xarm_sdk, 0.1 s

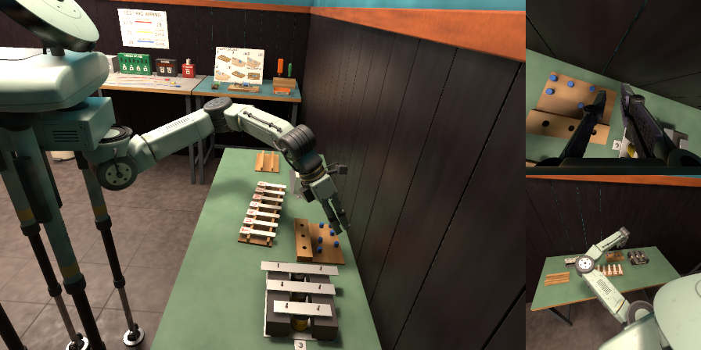R 831 -230 114, 49 -22 -84, 7 -95 29, 23. Base. Camera 511 -833 607, 16 86 -49, 99 -15 6
arm.set_servo_cartesian([831.5, -230.1, 114.4, 161.0, -26.8, 12.8])
arm.set_gripper_position(164)
base.move(0.0, 0.0, 0.0)

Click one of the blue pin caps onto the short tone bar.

arm.set_servo_cartesian([839.7, -220.5, 108.9, 166.0, -29.1, 1.8])
